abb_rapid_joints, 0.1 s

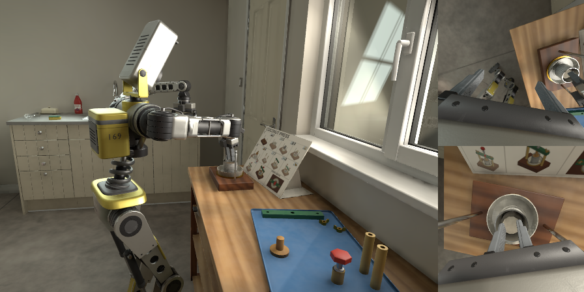R joints 84 3 -90 64 75 -81 -119, 544 28 128, 20 1 -98, 2 -100 -1, 24. L joints 119 59 -103 113 108 -95 89, 388 251 281, 0 0 -100, 59 -81 0, 110. Torso joints 426. Base. Camera -327 -1094 546, 56 79 -24, 82 -57 3
T_ROB_R: MoveAbsJ [84.1,2.7,-90.1,64.0,74.7,-81.0,-118.7], vmax, fine, tool0;
T_ROB_R: g_MoveTo 24.1;
T_ROB_L: MoveAbsJ [118.9,59.3,-103.3,113.2,107.8,-95.0,89.0], vmax, fine, tool0;
T_ROB_L: g_MoveTo 110.0;
Set_torso [426.1];
Set_base [0.0,0.0,0.0];

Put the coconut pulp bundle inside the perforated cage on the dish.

T_ROB_R: g_MoveTo 0.0;
